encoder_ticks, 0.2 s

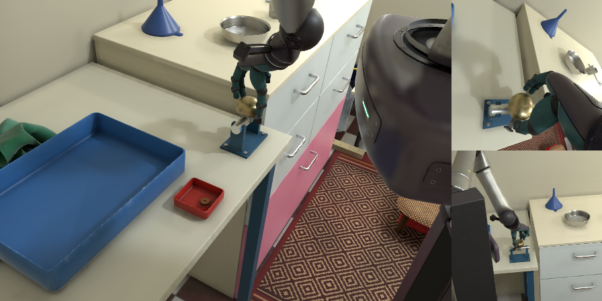R joints 29 72 -28 117 -19 -45 38, 305 -340 889, -1 -1 -100, 63 -77 0, 65, tips 15 7 124, 24 86 125, 6 87 126, -10 40 66, -21 39 60. Torso joints 884. Camera 247 475 1373, 10 -79 -61, -98 -18 7
2381,2865,1732,3376,1833,1537,2484,65,15,7,124,24,86,125,6,87,126,-10,40,66,-21,39,60,884

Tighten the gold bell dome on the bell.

2463,2891,1675,3304,1466,1375,2397,65,14,7,124,24,86,125,6,87,126,-10,40,65,-21,39,60,883
